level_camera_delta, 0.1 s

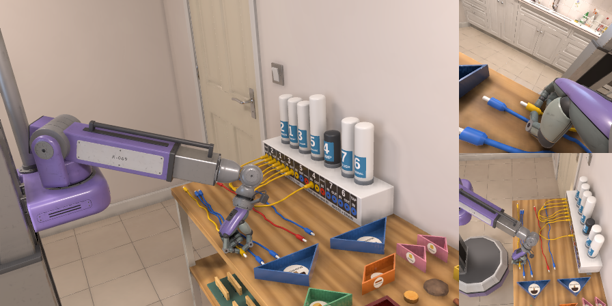R -50 771 1092, 21 96 -21, -90 11 -43, 0, tips 18 35 105, 20 56 102, 7 33 77, -8 29 70, -17 30 60. Base. Camera 767, -4 38 92, 99 11 0

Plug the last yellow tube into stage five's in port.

R498501500500500500500t504528477i506477479m500499496r500499496l500501497 B500500500
